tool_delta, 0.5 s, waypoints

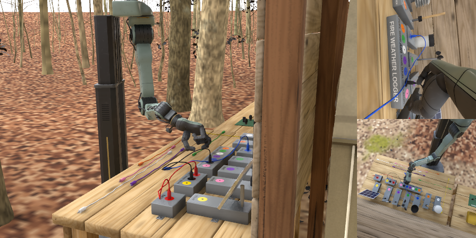R 82 527 1650, 17 70 -70, 98 -14 10, 13, tips 22 34 129, 23 79 131, 8 53 90, -13 48 80. Base. Camera 625, 0 23 97, 100 2 0

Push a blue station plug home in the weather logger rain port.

R516542529475502484499t500501500i500500500m500500499r500500499 B500500500
